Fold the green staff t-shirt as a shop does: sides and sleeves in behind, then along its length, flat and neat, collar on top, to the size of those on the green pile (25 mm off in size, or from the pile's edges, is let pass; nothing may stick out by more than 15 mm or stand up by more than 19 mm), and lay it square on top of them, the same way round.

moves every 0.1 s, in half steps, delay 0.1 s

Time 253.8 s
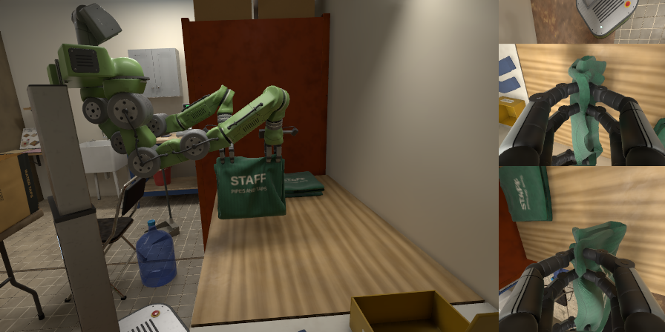C515 R518558499497591542504542409005t518487646i518508644m482508643r482489645e449533466 L473557497501597475496525597004t518512645i518492644m482492644r482510644e400522525

R499478485 L497482487
R498482489 L496484491
R499488494 L495488493
R498492498 L497492495
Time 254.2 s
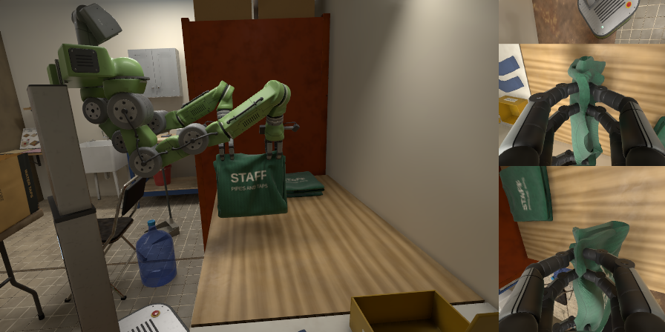C515 R518554496497591542504542409005t518487646i518508644m482508643r482489645e449530465 L474554494501597475496525597004t518512645i518492644m482492644r482510644e401519524

hold
hold
hold
hold
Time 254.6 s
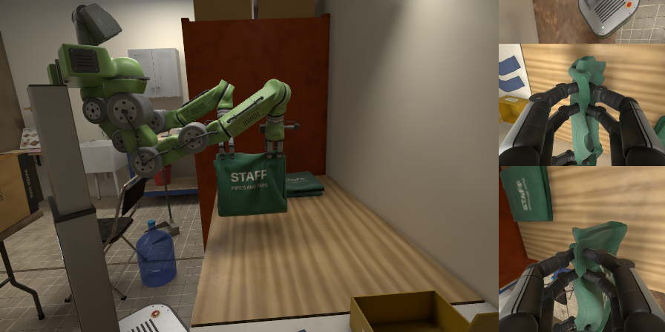C515 R518554496497591542504542409005t518487646i518508644m482508643r482489645e449529465 L474554494501597475496525597004t518512645i518492644m482492644r482510644e401519524

hold
hold
hold
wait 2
B502500500
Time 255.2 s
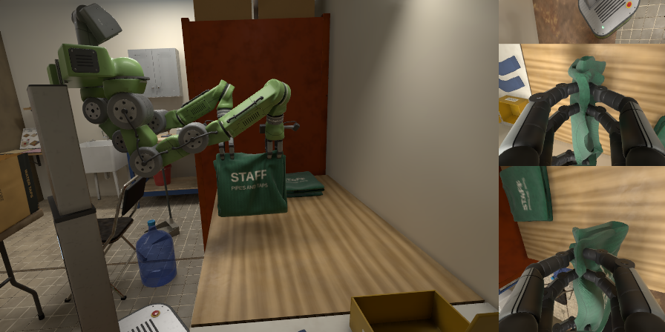C515 R518554496497591542504542409005t518487646i518508644m482508643r482489645e449529465 L474554494501597475496525597004t518512645i518492644m482492644r482510644e401519524

B507502500
L496500501 B514503500
B520505500
B527506500
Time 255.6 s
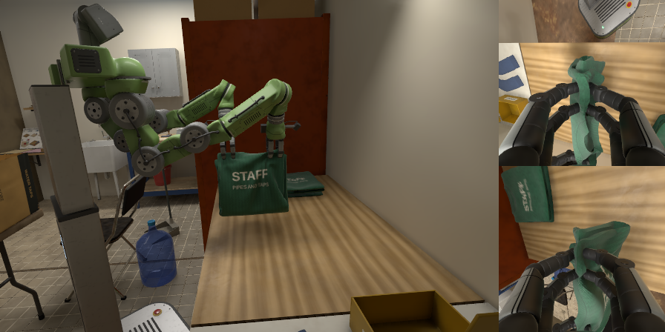C515 R521554500498591542504542409005t518487646i518508644m482508643r482489645e453529469 L476554498502597475496525597004t518512645i518492644m482492644r482510644e404519528

B533507500
B538508500
B543509500
B547510500
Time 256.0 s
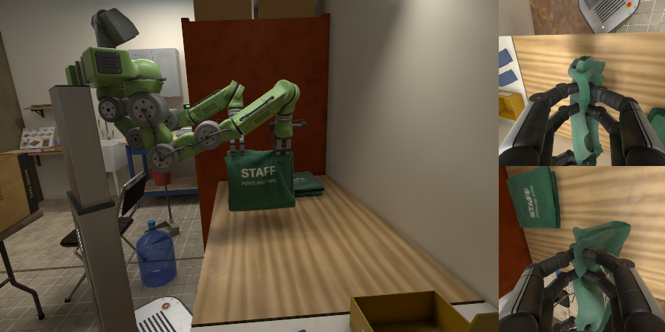C515 R531554513497591542504542409005t518487646i518508644m482508643r482489645e462529482 L486554511501597475496525597004t518512645i518492644m482492644r482510644e414519541

B551511501
B554512501
B556512500
R498498502 B558513500
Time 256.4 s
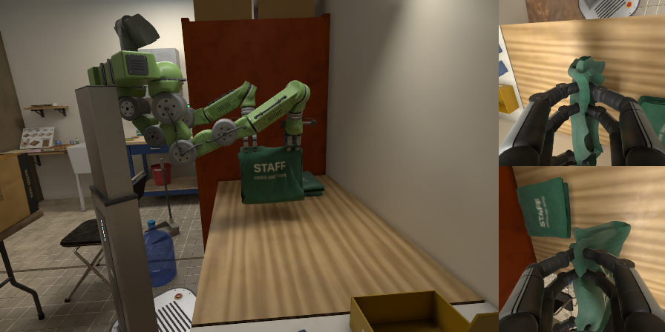C515 R544554531497591542504542409005t518487646i518508644m482508643r482489645e476529500 L500554529502597475496525597004t518512645i518492644m482492644r482510644e427519559

B559513500
B559513500
B557512500
B556512501
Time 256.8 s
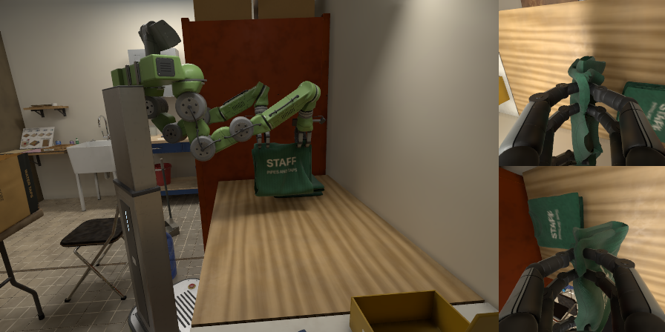C515 R560554551497591542504542409005t518487646i518508644m482508643r482489645e491529520 L515554549501597475496525597004t518512645i518492644m482492644r482510644e442519579

B553512501
B550511500
B546510500
B542509500
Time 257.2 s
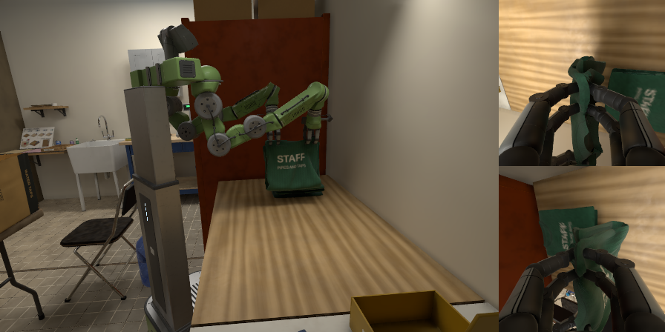C515 R573554569497591542504542409005t518487646i518508644m482508643r482489645e504529537 L528554567501597475495525597004t518512645i518492644m482492644r482510644e455519596

B537508500
B531507500
B525506500
R494496499502500498500 B520504500
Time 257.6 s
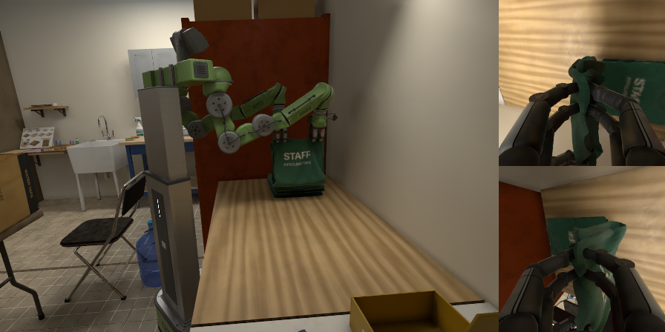C515 R581554580497591542504542409005t518487646i518508644m482508643r482489645e512529549 L537554578501597475495525597004t518512645i518492644m482492644r482510644e463519607

R494496499 B513502500
B506501500
hold
R495496497500500500500
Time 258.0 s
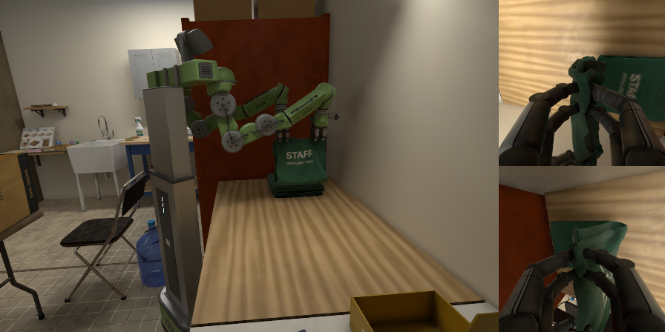C515 R583554583498590543505543410005t518487646i518508644m482508643r482489645e514529551 L539554581501597475495525597004t518512645i518492644m482492644r482510644e466519610

hold
hold
hold
hold
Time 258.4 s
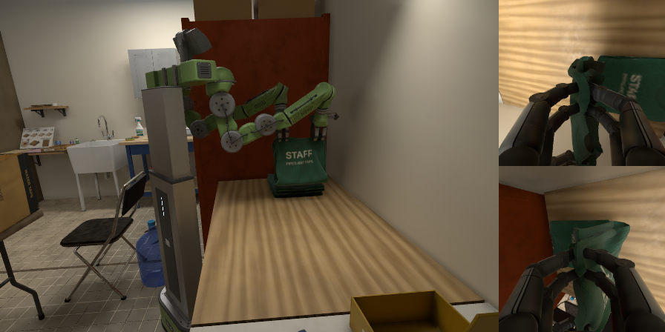C515 R583554583497591542505542410005t518487646i518508644m482508643r482489645e514529551 L539554581501597475495525597004t518512645i518492644m482492644r482510644e466519610

hold
hold
R496498499
hold
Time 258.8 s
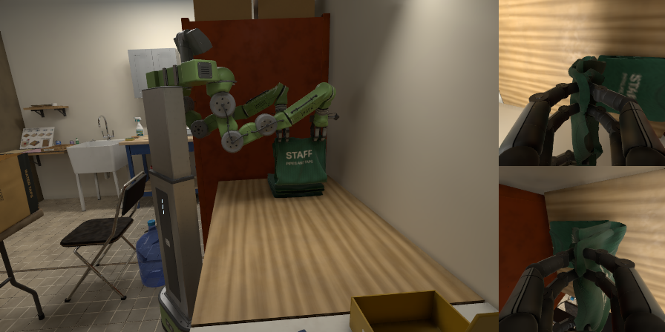C515 R583554583497591542505542410005t518487646i518508644m482508643r482489645e514529551 L539554581502597475495525597004t518512645i518492644m482492644r482510644e466519610

R496498501 L496498501
hold
hold
hold
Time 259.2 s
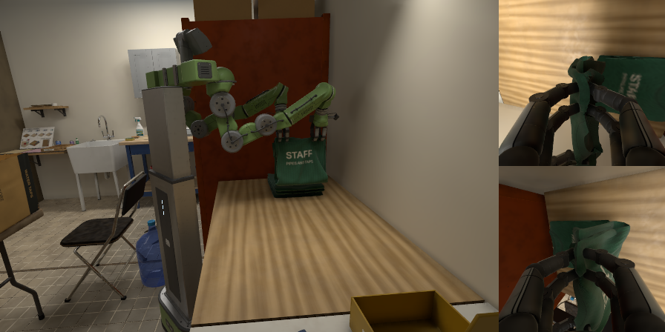C515 R583554583497591542505542410005t518487646i518508644m482508643r482489645e514529551 L539554581501597475495525597004t518512645i518492644m482492644r482510644e466519610

hold
hold
hold
hold
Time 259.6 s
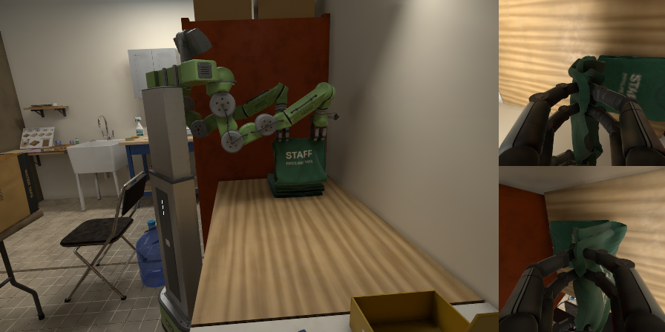C515 R583554583498591542505542410005t518487646i518508644m482508643r482489645e514529551 L539554581502597475495525597004t518512645i518492644m482492644r482510644e466519610

L496500501
R497500503 L495500503
R497502505 L497502505
R496502507 L496502507
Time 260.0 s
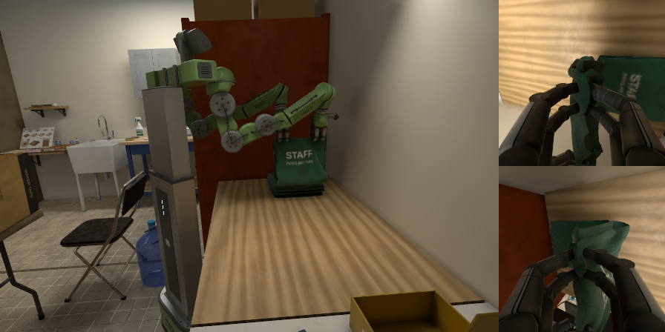C515 R583554583497591542505542410005t518487646i518508644m482508643r482489645e514530552 L539554581502597475495525597004t518512645i518492644m482492644r482510644e466519611

R498504510 L496504509
R497506512 L495506513
R497510514 L497508516
R497512514 L497510516
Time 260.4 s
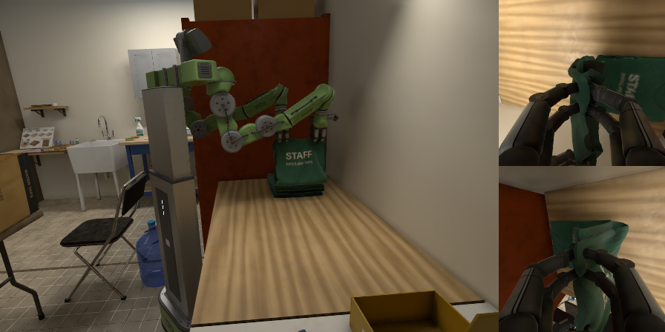C515 R583556585497591542505542410005t518487646i518508644m482508643r482489645e515532553 L539556584501597475495525597004t518512645i518492644m482492644r482510644e466520612

R497512516 L496512518
R494514517e501512506 L494512517
R494518519e496510507 L494514517
R494518517 L494518517
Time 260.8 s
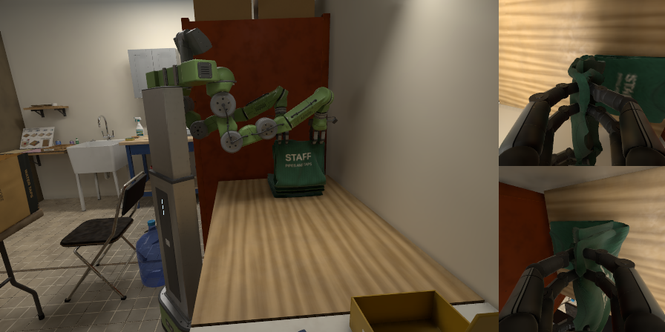C515 R583560589497591542505542409005t518487646i518508644m482508643r482489645e514534554 L539559587501597475495525597004t518512645i518492644m482492644r482510644e465522613

R497520516 L496520518
R497522516 L496520518
R496522520 L495520522
R497518524498500498500 L495518525502500500500
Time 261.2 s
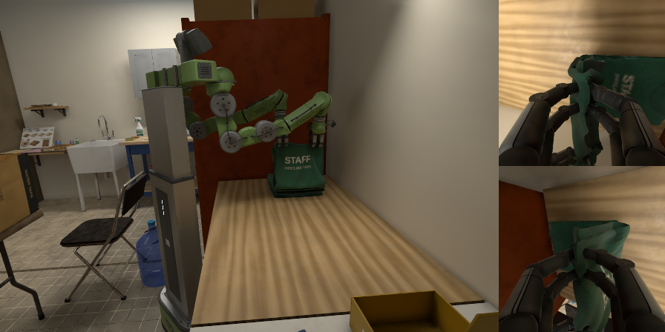C515 R583565593497591542505542409005t518487646i518508644m482508643r482489645e514538555 L539563591501597475495525597004t518512645i518492644m482492644r482510644e464526615

R495516532 L493516531
R494516536498500500500 L492516535502500500500
R494514540496500499500 L492516539504500499500
R494514540 L494518540
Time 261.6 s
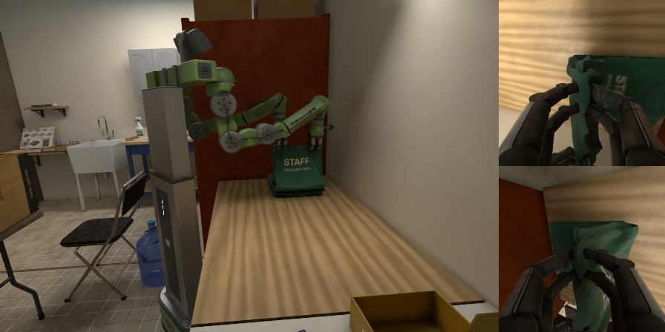C515 R582569600497592540505540409005t518487646i518508644m482508643r482489645e514541559 L538567598501597477495523597004t518512645i518492644m482492644r482510644e463529618

R494516538496502499500 L494518538504502501500
R494518536496500499500 L494520536504500501500
R494518536496500499500 L494520536504500501500
R494520536496500499500 L495522534504500501500
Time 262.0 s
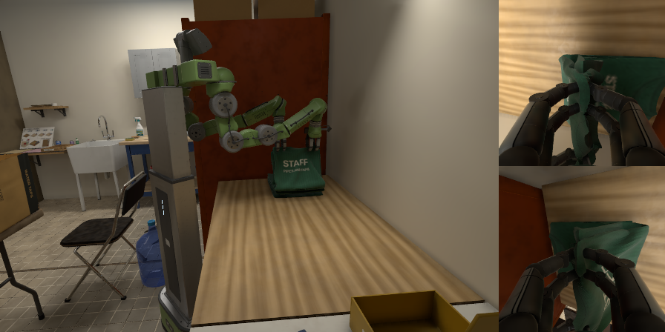C515 R582573608497593537505537407005t518487646i518508644m482508643r482489645e515543563 L538572606501598479495521598004t518512645i518492644m482492644r482510644e463531621

R494520536494500499500 L493524533506500499500
R495522534 L493526533
R495522532497500497500 L493526531504500499500
R495522532495500497500 L494526529504500501500
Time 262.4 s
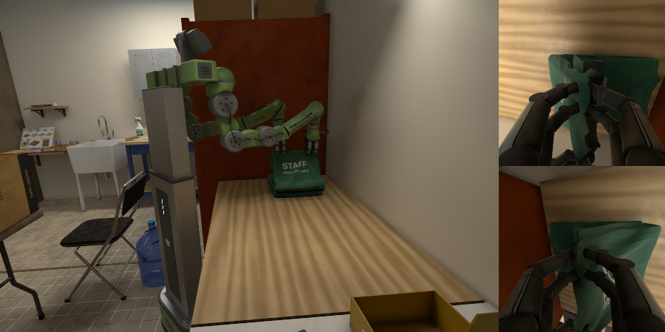C515 R582578615498594534505534406005t518487646i518508644m482508643r482489645e515545567 L538577613501598482495518598004t518512645i518492644m482492644r482510644e462535623

R494524529494502499500 L496526530506500501500
R496526530494502499500 L496528530506500499500
R496528530494500499500 L494528529506500499500
R494528529494500499500 L494530527506500499500
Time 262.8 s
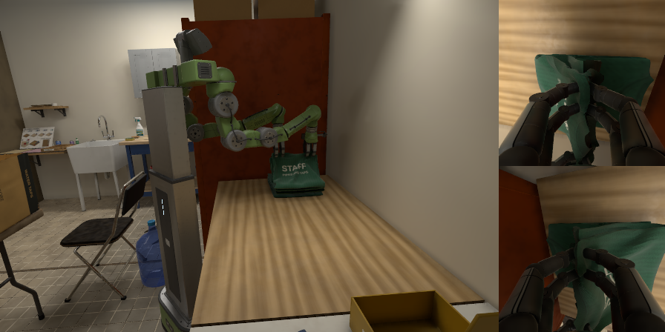C515 R581584621498596529505529405005t518487645i518508644m482508643r482489645e515547571 L538583619501599486495514599004t518512645i518492644m482492644r482510644e462539625

R494528527494500499500 L494532527506500499500
R495528525492500498500 L495532525506500499500
R495530523494500499500 L495530523506500501500
R497526524494500499500 L495528522506500501500
